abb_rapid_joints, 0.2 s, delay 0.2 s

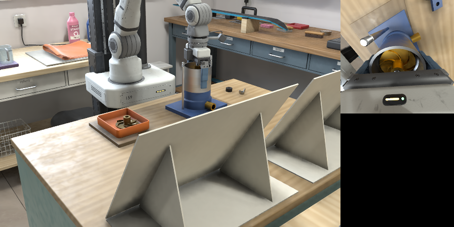R joints -9 15 114 0 51 -69, 509 69 122, 0 0 -100, 98 -22 0, 110. Torso joints 483. Camera 1540 -668 532, -79 48 -39, 52 85 0
MoveAbsJ [-8.7,15.5,113.6,0.0,51.1,-68.8], vmax, fine, tool0;
g_MoveTo 110.0;
Set_torso [483.2];

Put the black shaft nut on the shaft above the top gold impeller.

MoveAbsJ [-8.6,12.9,110.8,0.0,56.6,-68.9], vmax, fine, tool0;
